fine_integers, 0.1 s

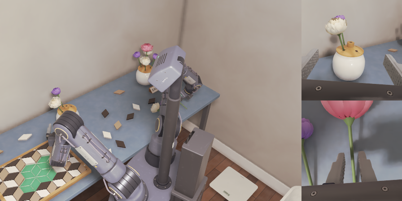R 191 -672 39, 42 -12 -90, -27 -96 0, 22. L 540 55 195, 61 -79 0, -79 -61 0, 110. Base. Camera -371 874 1322, 35 -70 -63, -87 -49 6
19085,-67176,3941,29754,-4068,6903,2221,53964,5458,19459,16720,-8242,16725,11000,0,0,0

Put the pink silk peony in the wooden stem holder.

20079,-67436,3133,29723,-4073,6928,2221,53954,5450,19465,16714,-8237,16727,11000,0,-4,2
